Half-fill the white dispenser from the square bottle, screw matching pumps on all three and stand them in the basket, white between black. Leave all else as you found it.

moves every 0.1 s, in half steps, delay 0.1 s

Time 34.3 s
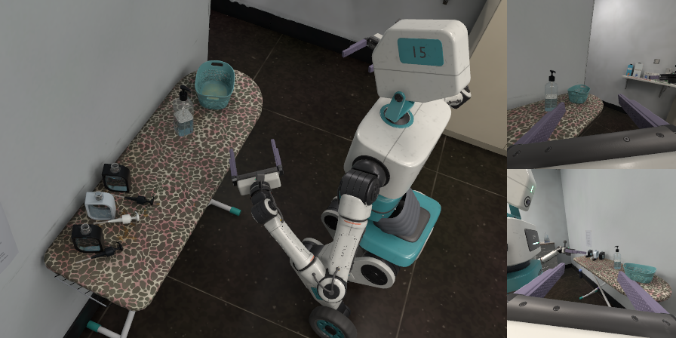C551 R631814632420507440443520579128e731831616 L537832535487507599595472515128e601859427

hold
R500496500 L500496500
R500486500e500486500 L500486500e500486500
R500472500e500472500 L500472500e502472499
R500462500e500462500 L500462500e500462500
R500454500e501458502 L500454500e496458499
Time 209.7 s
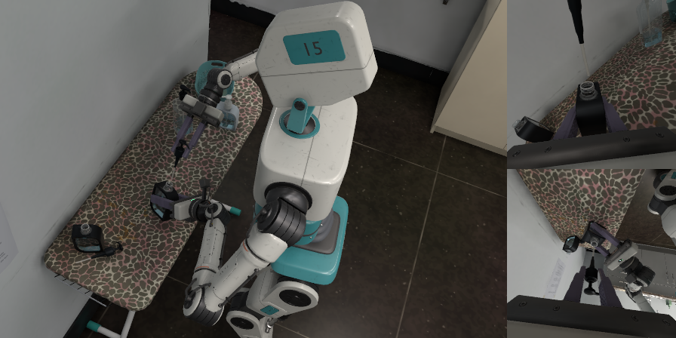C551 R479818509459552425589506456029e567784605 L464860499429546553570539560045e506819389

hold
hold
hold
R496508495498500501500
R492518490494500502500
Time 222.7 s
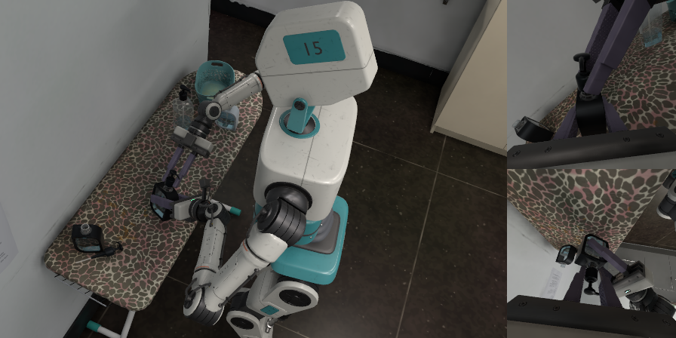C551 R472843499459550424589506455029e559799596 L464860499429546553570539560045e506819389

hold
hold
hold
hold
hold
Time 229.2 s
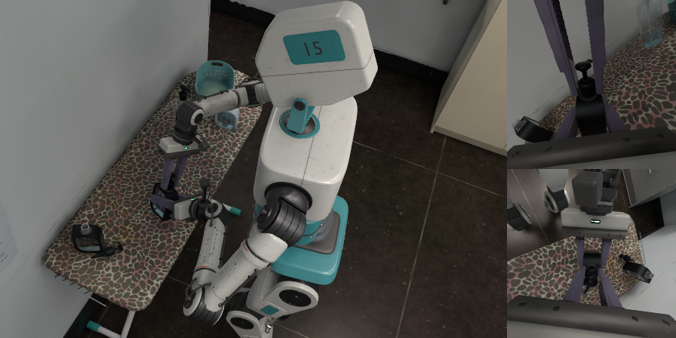C551 R472845499478591466419463454029e535809574 L464860499429546553570538560045e506819389

R502502499478596465500e510526473
R500502500480590467540
R500500500488556479540
R502500499497518492540
R502500499502502499540
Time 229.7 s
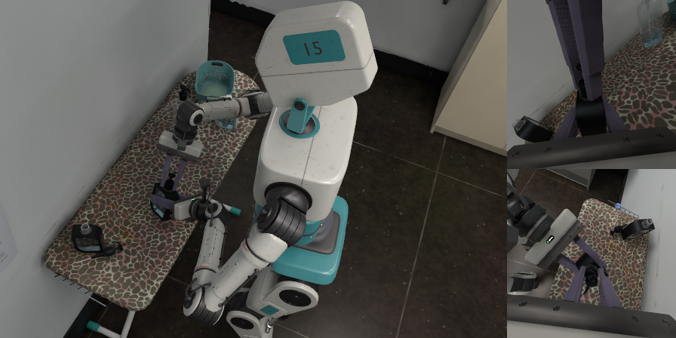C551 R472845499477591466404485525029e538816567 L464860499429547553570538560045e507819389

R502502499502500499540
R500502500502498499540
R498500501500500500540
R500498500500500500520
hold
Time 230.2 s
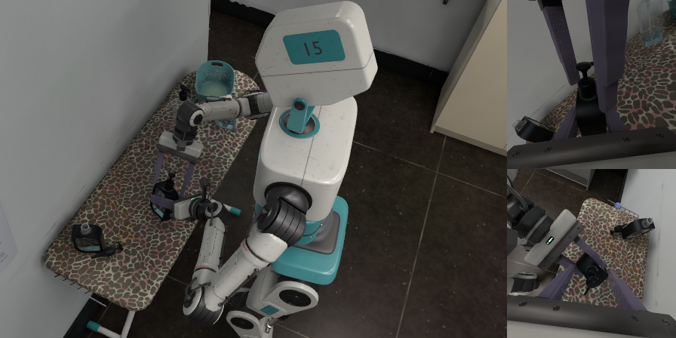C551 R472846499477592467404485525083e538816567 L464860499429547552570539560045e506819390

hold
hold
hold
R500500500509460514500
R500500500521418529500
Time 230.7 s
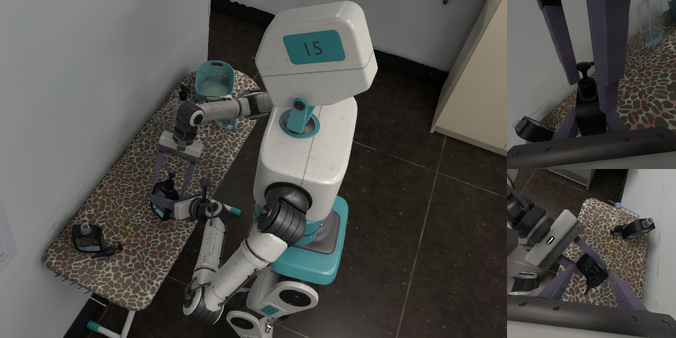C551 R472846498478592467403481512083e537815568 L464860499429547552570539560045e506820390

R498500501524406534500
R500500500522406535500
R500500500522404535500
R501500502524404532500
R500500500524404532500e487466524
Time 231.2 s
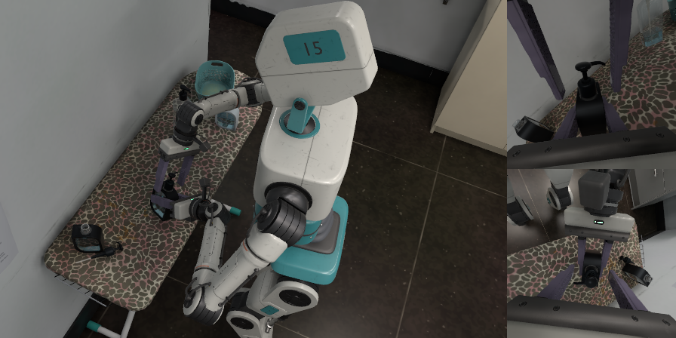C551 R472846498477592467436461434083e535809574 L464860499429547552570539560045e506820390

R500500500522404535500
R500500500522406535500
R500500500524406534500
R500498500524404534500
R500498500522404533500
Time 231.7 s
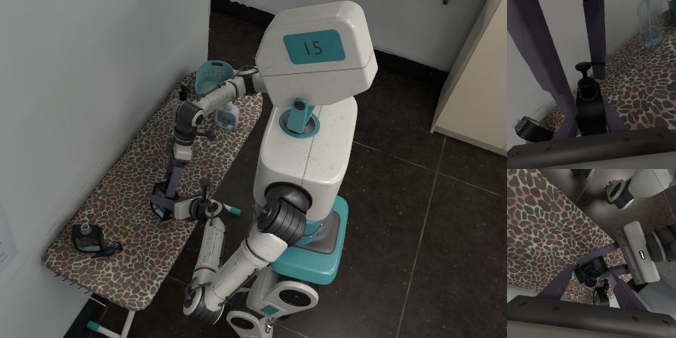C551 R472846498477592468527474407083e532800579 L464860499429547552570539560045e506819390

R500500500522406533500
R500500500524406534500
R500500500524404534500
R501500502522404535500e492470513
R501500502522406535500
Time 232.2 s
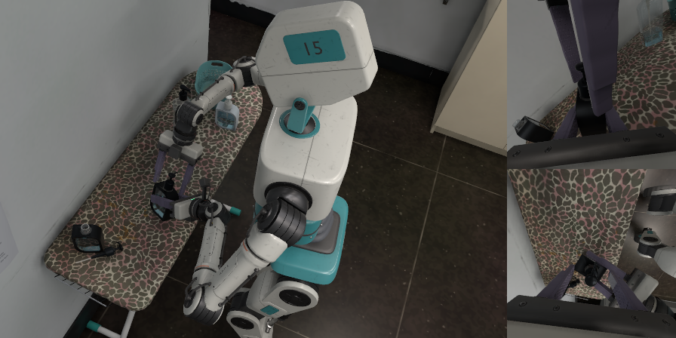C551 R472846498477592467593511466083e529793582 L464860499429547552570539560045e506819390

R502500499524406534500
R501500497524404534500
R500500500522404535500
R499500503522404535500
R500498500524404534500
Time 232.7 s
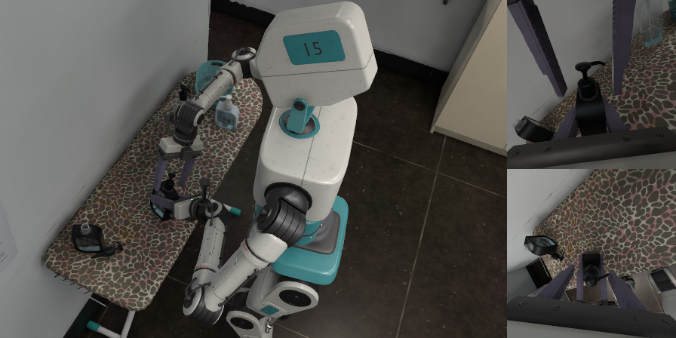C551 R472846499477591467567540563083e527785585 L464860499429547552570539560045e506820390

R499498498524406534500
R502500499522406533500
R500500500522404533500
R498500501524404534500e492474503
R500500500524404534500
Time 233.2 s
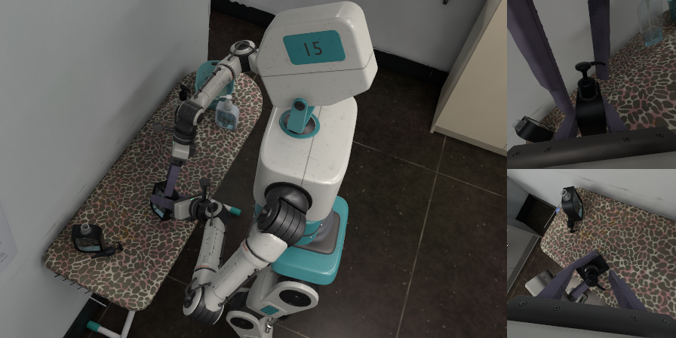C551 R472846499477592467476528593083e525779586 L464860499429547552570539560045e506819390

R502500499521412531500
R500500500513446519500
R500500500504482507500
hold
R500500500500500500460
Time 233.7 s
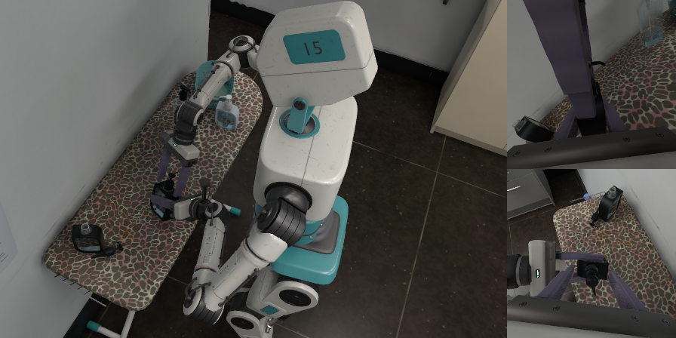C551 R472846498477592467436512576083e524776586 L464860499429547552570539560045e506819390

R500500500500500500460
R500500500500500500460
hold
R500500500500500500460
R500500500500500500460
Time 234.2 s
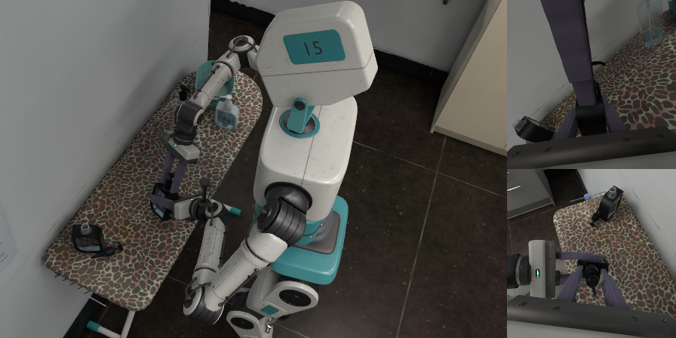C551 R472846498478592467436512576043e524776586 L464860499429547552570539560045e506819390

R500500500500500500460
R500500500500502500460
R500500500500502500466
hold
R502498499497506497500
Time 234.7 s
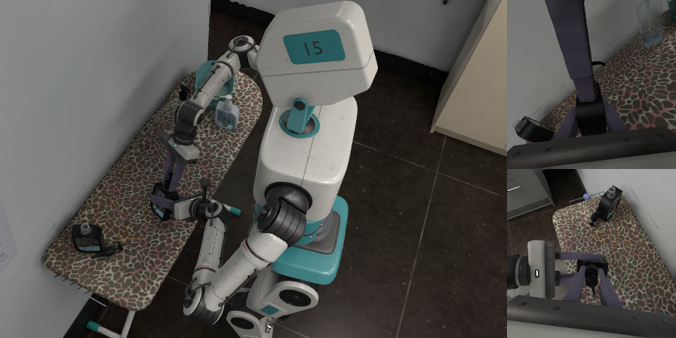C551 R472846499477592467437512577029e524776586 L464860499429547552570539560045e506819389

R500500500488540485500
R500500500480578473500
R500500500478594467500
R499500498476596466500e504516499
R499500498476596466500
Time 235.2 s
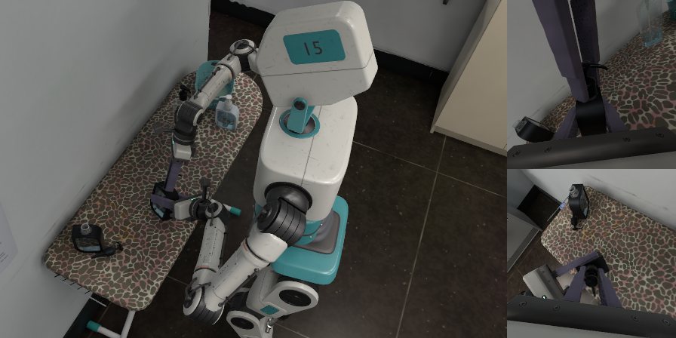C551 R472846499478592467494532594029e525780586 L464860499429546552570539560045e506819389

R500500500476596468500
R500500500476596468500
R500500500478598465500
R500500500478598465500
R500500500478598467500 L499500498499500498500
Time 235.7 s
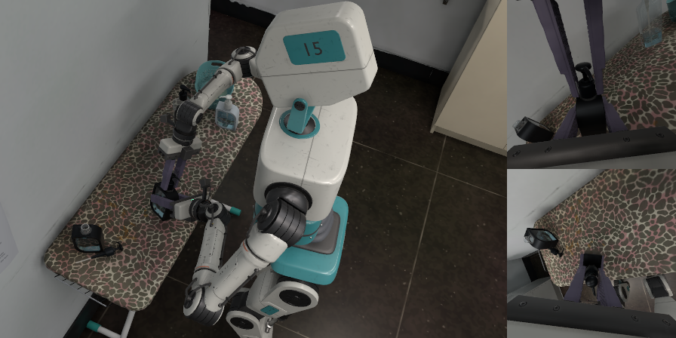C551 R472846498478592466584535541029e527787584 L464860499429546553570539560045e507820389

R500500500478596467500
R498500501478596467500
R498502501478598467500
R501502502478598465500
R501502502478598465500e505518490
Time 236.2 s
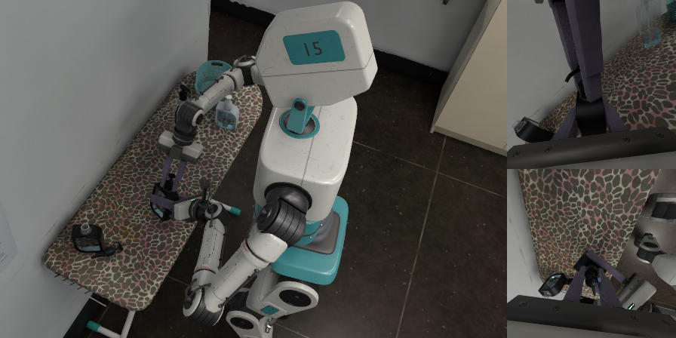C551 R472846498478591466590507458029e529793583 L464860499429546554570539560045e506819389

R500500500479596465500 L499500498497498499500
R500502500479596465500
R501502502479598465500
R501500502479598465500 L500500500
R501500502479596465500
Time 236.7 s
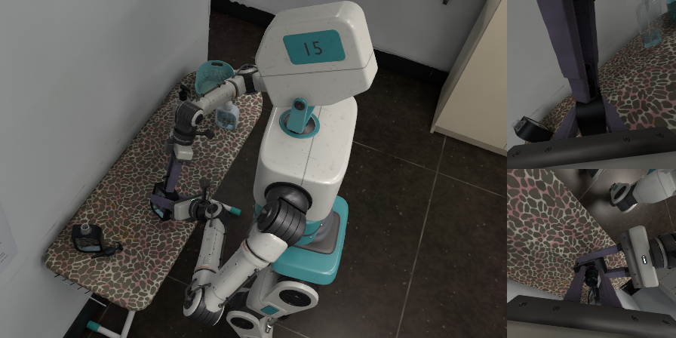C551 R472846498477591466507467406029e532801579 L464860499429546553570538560045e506819389

R500502500479596465500
R500502500479596465500
R500500500479596465500
R502500499478596465500e507524478
R502500499477598464500
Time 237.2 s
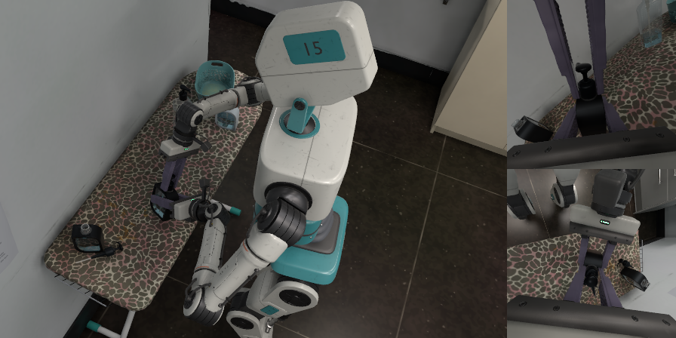C551 R472846498477591466428461442029e535808574 L464860499429547553570538560045e506819389

R500500500479590465500
R500500500488556479500
R498500501496524493500 L497498499499496504500
R500500500 L497498499499492504500
hold
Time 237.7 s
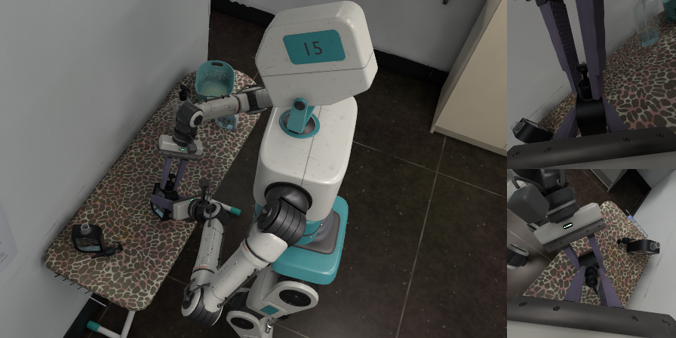C551 R472846498477592467404472489029e536813570 L464860499431548554572539558045e506818388

L497498499501492504500
hold
hold
hold
L498498501501492504500
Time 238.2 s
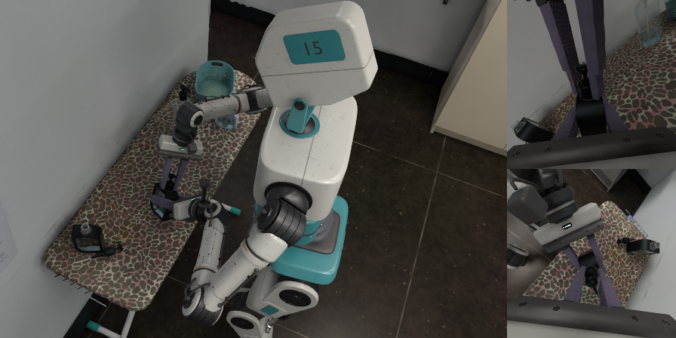C551 R472846498477592467404472489029e536813570 L464860499430547553571539559045e506819389

hold
hold
hold
L499500498
hold
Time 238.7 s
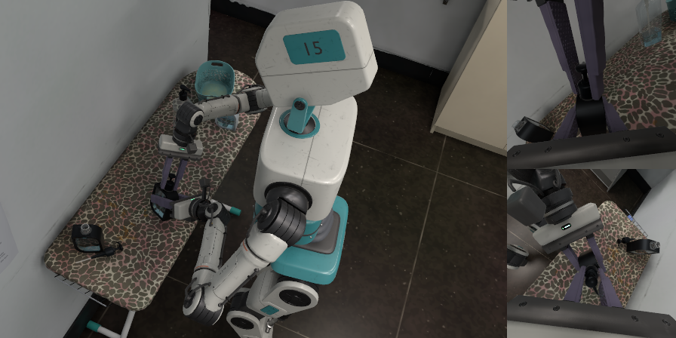C551 R472846498477592467404473490029e536813570 L464860499429547553570539560045e506819389

hold
hold
hold
hold
hold
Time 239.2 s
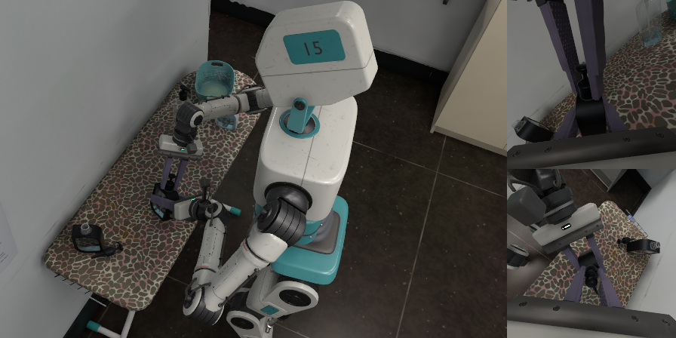C551 R472846498477592467404473490029e537813570 L464860499429547553570539560045e506819389

hold
hold
hold
hold
hold
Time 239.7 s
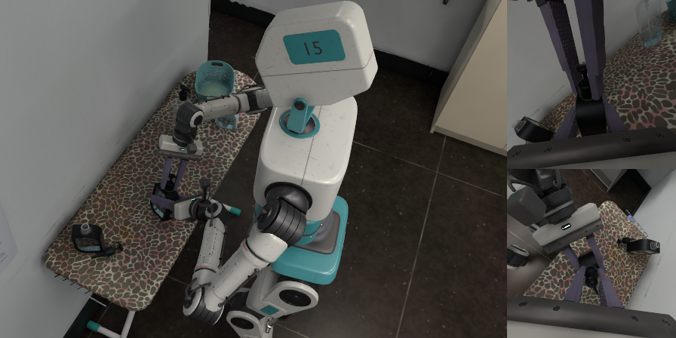C551 R472846498477592467404473490029e536813570 L464860499429547553570539560045e506819389

hold
hold
hold
hold
hold
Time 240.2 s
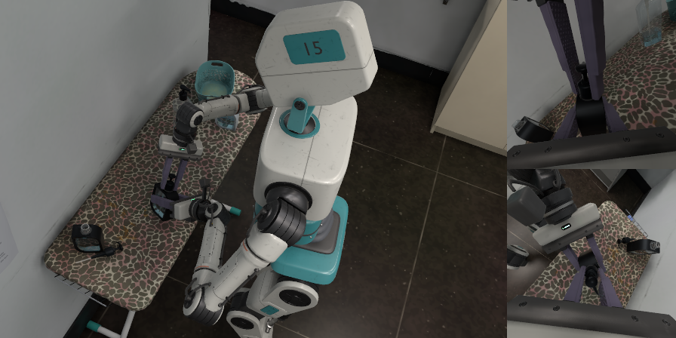C551 R472846498477592467404473490029e536813570 L464860499429547553570539560045e506819389

hold
hold
hold
hold
hold
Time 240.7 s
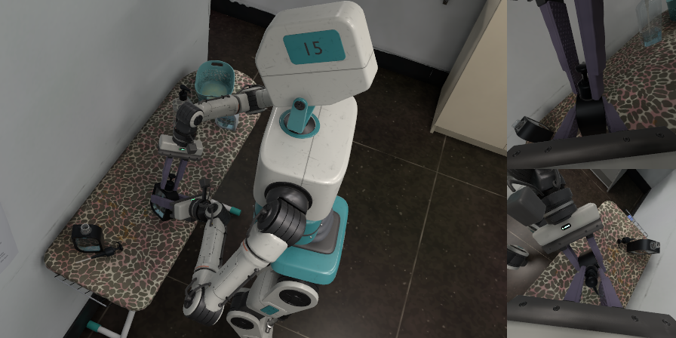C551 R472846498477592467404473490029e536813570 L464860499429547553570539560045e506819389

hold
L498498501500500500540
hold
hold
hold
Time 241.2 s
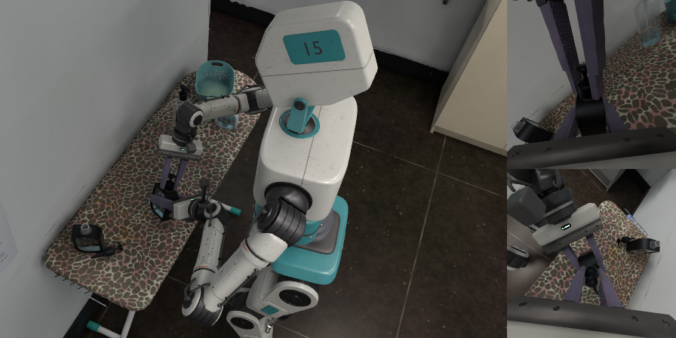C551 R472846498478592467404473491029e536813569 L464860499430547553571539559050e506819389

L500500500
hold
hold
hold
hold
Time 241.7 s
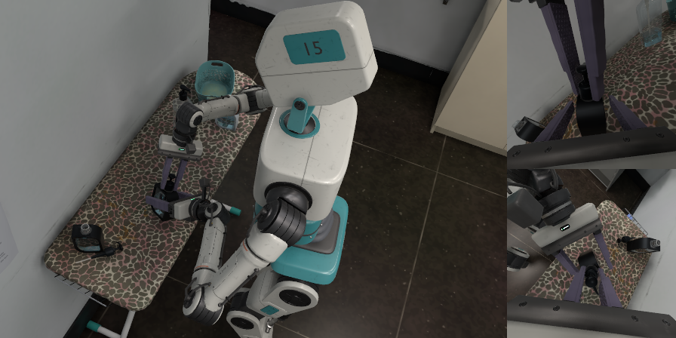C551 R472846498478592467404474492029e536813569 L464860499429547553570539560085e506819389

hold
hold
hold
hold
hold
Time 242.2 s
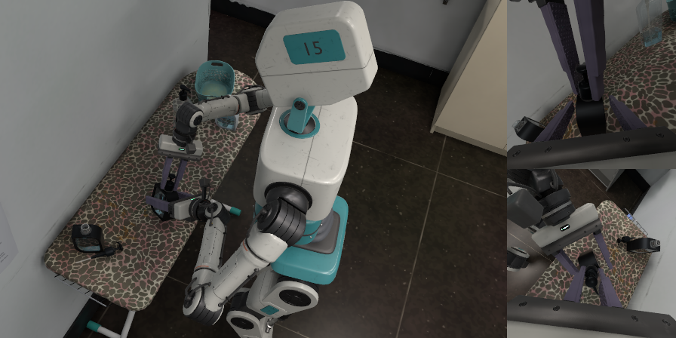C551 R472846498478592467404474492029e536813569 L464860499429547553570539560085e506819389

hold
hold
hold
hold
hold
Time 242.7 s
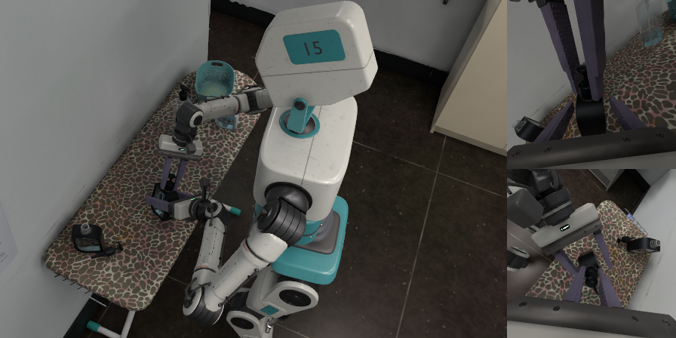C551 R472846498478592467404474492029e536813569 L464860499429547553570539560085e506819389

hold
hold
hold
hold
hold
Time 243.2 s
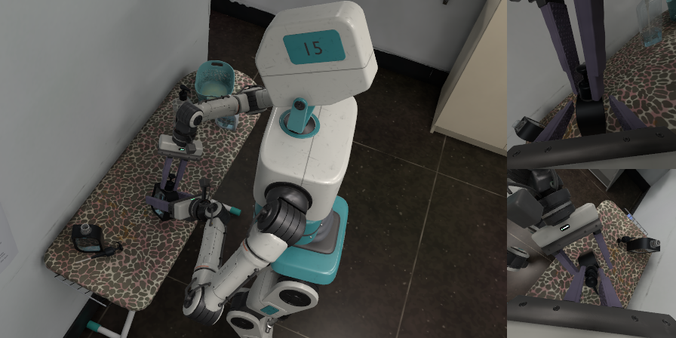C551 R472846498478592467404474492029e536813569 L464860499429547553570539560085e506819389

hold
hold
hold
hold
hold
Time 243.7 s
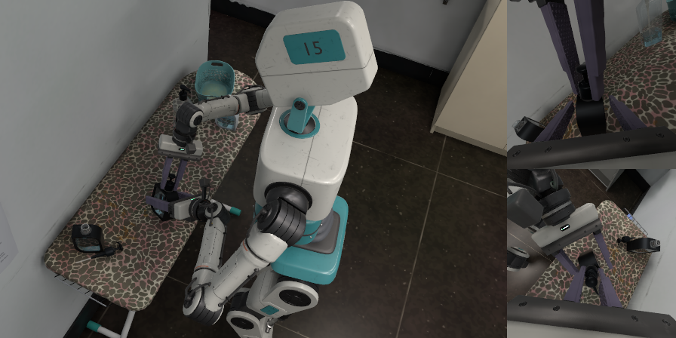C551 R472846498478592467404474492029e536813569 L464860499429547553570539560085e506819389

hold
hold
hold
hold
hold
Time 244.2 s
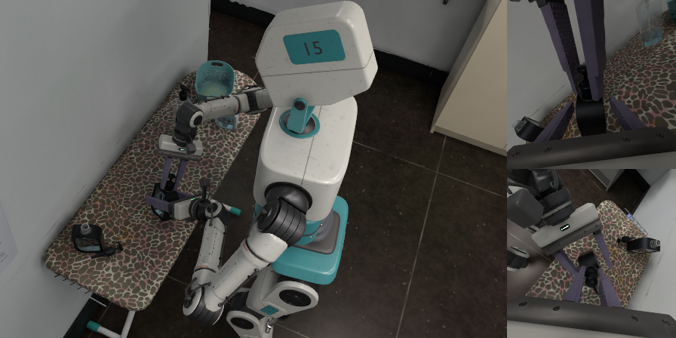C551 R472846498478592467404474492029e536813569 L464860499429547553570539560085e506819389

hold
R488494515 L515500488
R472488531 L531500474
R466480550500498500500 L548500460502498499500
R472478567504492501500 L548498450502494499500
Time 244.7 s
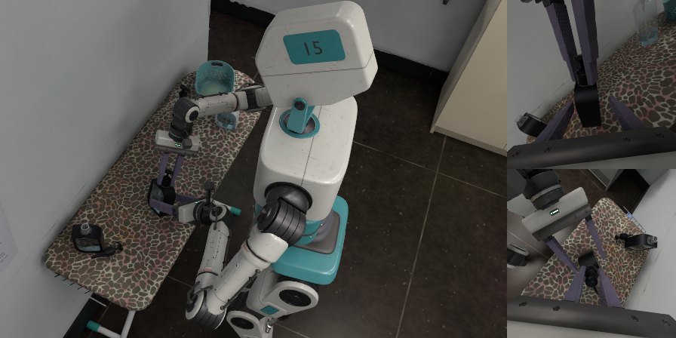C551 R468845503478592467404474492029e536812570 L469860495429547552570539560085e508819387

R503478583511484501500 L503490448507480496500
R535480596517476500500 L449484450513466494500
R552484603520470502500 L418484452516458492500
R560488600519468500500 L410486453516454492500
R562494599518468496500e551460561 L407490452517454494500
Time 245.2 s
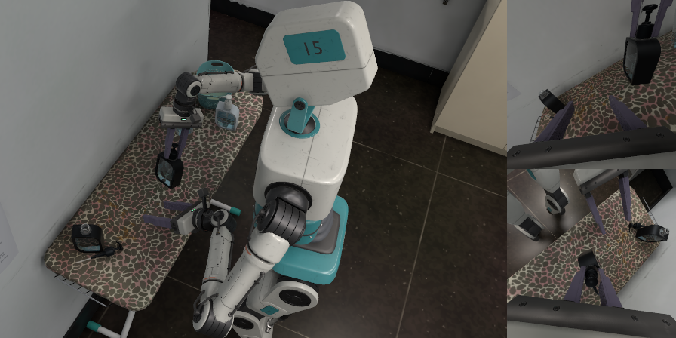C551 R476839531484596477409476465029e544802587 L458857480418546534549526583085e513820382

R562498601520468495500 L407496452518454498500
R560498602520468495500 L408500453521454499500
R560502600517468494500 L410504453522454501500
R560506600514466493500 L414508453518458504500
R560508600516466492500 L422510459516462505500e487506536
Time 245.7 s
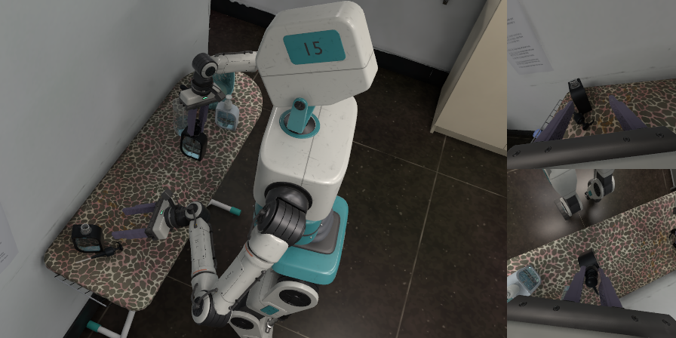C551 R491840556492599488422487438029e557793599 L435857468410544507513510599085e512822389

R558510594516468492500 L440508468515470506500
R553516586514472493500 L461508478510480505500
R539524563509480495500 L480504490505490502500
R521532537505488496500
R510538518504494499500
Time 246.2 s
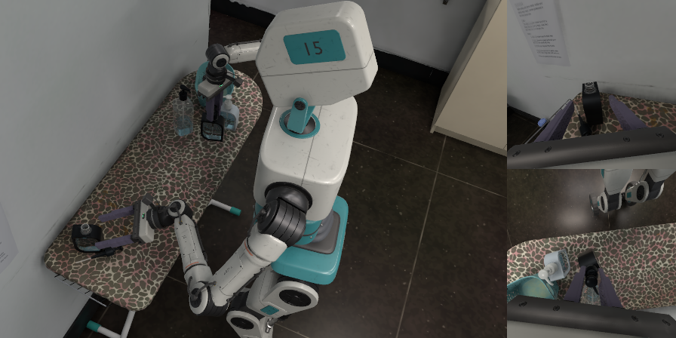C551 R504845578500600499440499420029e574783606 L423859461409540493492500600085e510824396

R502538506
R501536502
R500534500500500500531
R501520497
R499504498
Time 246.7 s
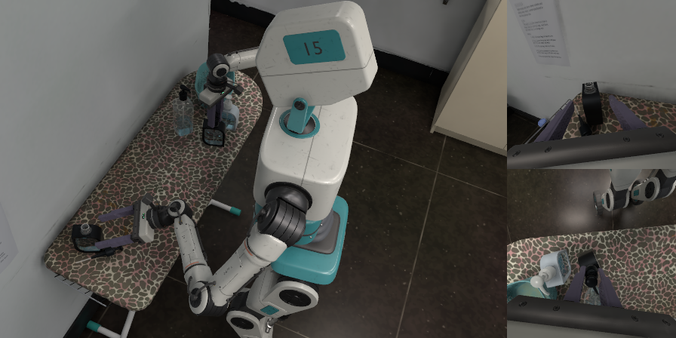C551 R505854580500600500441500419029e575784605 L423859461409540493492500600085e510824396

R500504500
hold
hold
R500496500
R500482500
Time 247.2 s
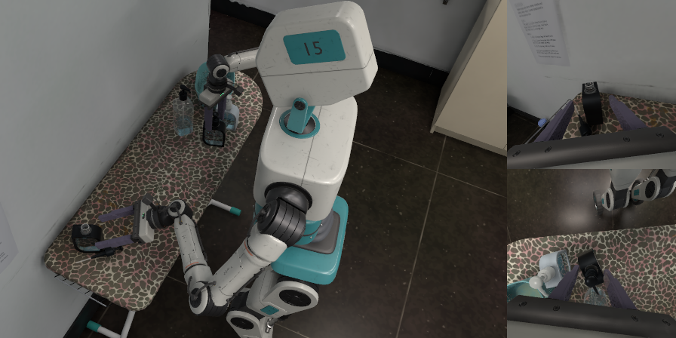C551 R505855580500600500441500419060e575785605 L423859461409540493492500600085e510824396

R500466500
R500446500
R500436500
R500444500
R500462500
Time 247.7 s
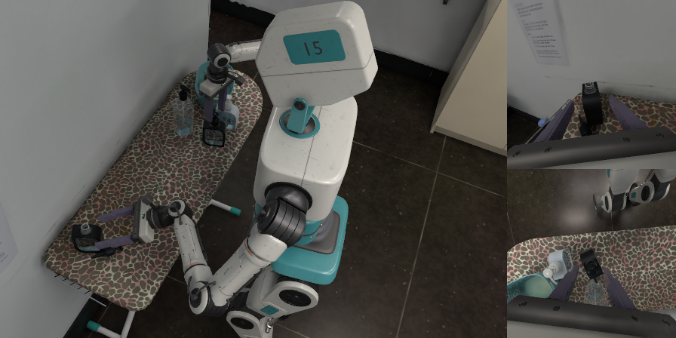C551 R505842580500600500441500419060e575781606 L423859461409540493492500600085e510824396

R500480500
hold
hold
hold
hold
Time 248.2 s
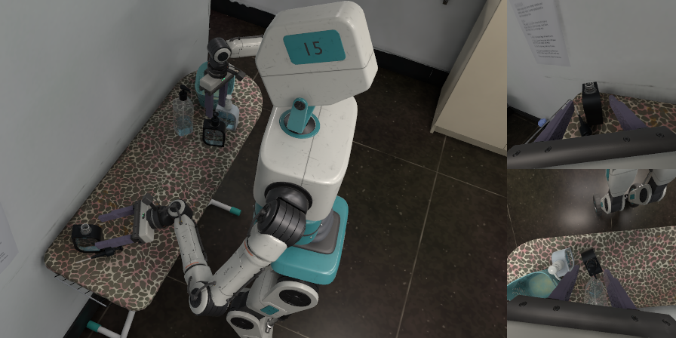C551 R505839580500600500441500419060e575780607 L423859461409540493492500600085e510824396

hold
hold
hold
hold
hold
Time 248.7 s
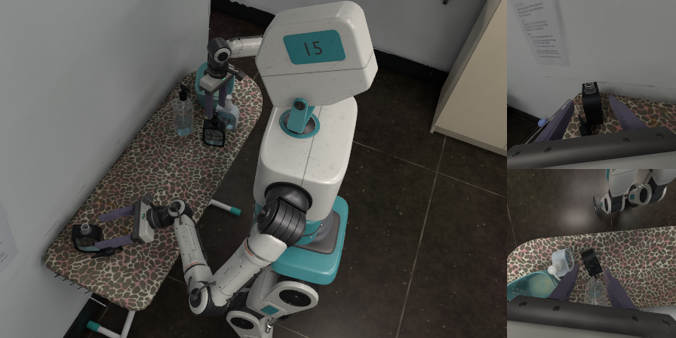C551 R505839580500600500441500419060e574780606 L423859461409540493492500600085e510824396

hold
hold
hold
hold
hold
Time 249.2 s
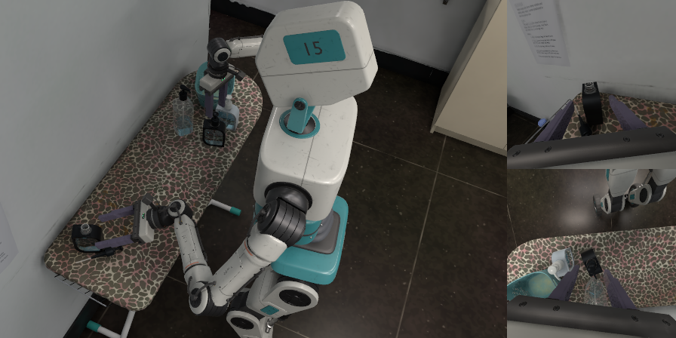C551 R505839580500600500441500419060e574780606 L423859461409540493492500600085e510824396

hold
hold
hold
hold
hold
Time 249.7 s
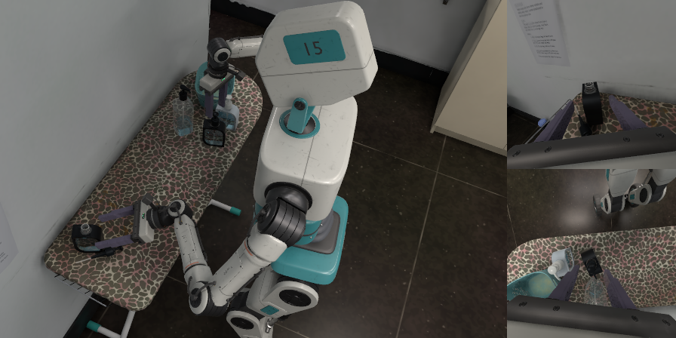C551 R505839580500600500441500419060e574780606 L423859461409540493492500600085e510824396

hold
hold
hold
hold
hold
